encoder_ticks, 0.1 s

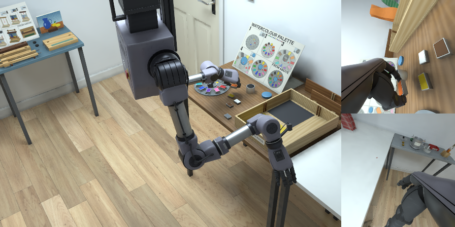R joints 1 13 107 -11 -97 96, 439 -401 129, 25 23 -94, -1 -97 -24, 96, tips 15 -12 123, 26 105 124, 5 106 125, -16 106 122, -40 102 103. L joints 0 6 92 7 -36 -47, 539 336 61, 43 42 -80, -80 58 -12, 20, tips 14 -21 124, 22 -66 125, 5 -44 65, -12 -42 58, -28 -39 53. Torso joints 634. Base. Camera -222 -1359 1307, 17 77 -61, 96 -28 -8
2064,2194,3265,1922,947,3138,96,15,-12,123,26,105,124,5,106,125,-16,106,122,-40,102,103,2044,2120,3097,2131,1635,1515,20,14,-21,124,22,-66,125,5,-44,65,-12,-42,58,-28,-39,53,634,0,0,2048

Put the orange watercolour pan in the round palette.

2064,2193,3264,1921,946,3137,96,15,-12,123,26,105,124,5,106,125,-16,106,122,-40,102,103,2043,2138,3061,1996,1658,1696,5,15,-28,123,22,-60,124,5,-45,65,-12,-42,58,-27,-40,53,634,0,0,2048
